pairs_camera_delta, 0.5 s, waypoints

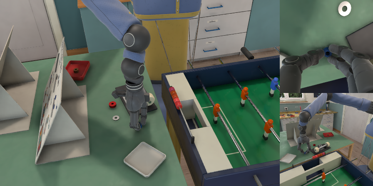R -6 117 1106, 7 77 63, 22 -63 75, 8, tips 0 -16 176, 15 15 177, -15 14 177. Base. Camera 1576, -6 -77 -64

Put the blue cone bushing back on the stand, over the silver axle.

position x=-2 y=-12 z=-9 rotation rx=+0.5 ry=-1.1 rz=-0.3 grip=-8 thumb thumb_x=+0 thumb_y=+13 thumb_z=-6 index index_x=+0 index_y=-11 index_z=-4 middle middle_x=+0 middle_y=-10 middle_z=-4 | base forward=+0 left=+0 turn_left=+0.0
